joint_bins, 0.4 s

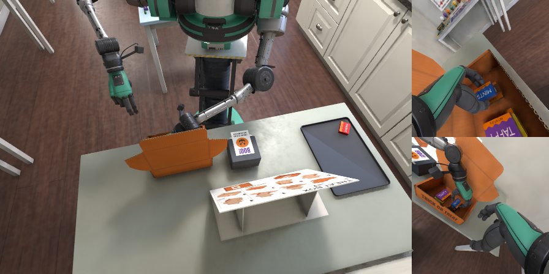R joints 43 99 -46 132 79 -44 19, 399 -289 224, 2 1 -100, 92 39 2, 62, tips 15 8 125, 23 85 126, 6 86 125, -10 40 66, -22 39 60. L joints 51 -1 -58 62 53 -59 -25, 503 -149 53, 0 1 -100, -33 94 1, 42, tips 15 -16 125, 24 -72 126, 7 -73 125, -10 -43 55, -22 -42 51. Torso joints 318. Base. Camera 935 91 927, -51 -9 -86, -12 99 -4

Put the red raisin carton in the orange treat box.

128 128 128 128 128 128 128 165 128 128 128 128 128 128 128 128 128 128 128 128 128 128 128 129 130 129 133 128 124 131 123 128 127 128 128 127 128 128 127 129 128 129 133 129 130 131 128 128 128 128
